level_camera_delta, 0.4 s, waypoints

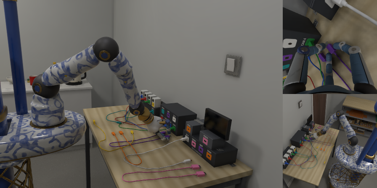R 151 529 1088, 63 71 32, -62 71 -34, 26, tips 0 -21 146, 19 8 146, -19 8 146. Base. Camera 547, 1 27 96, 100 -4 0

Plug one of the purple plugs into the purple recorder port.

R500505500500501500474t500518493i478489489m523490489 B500500500
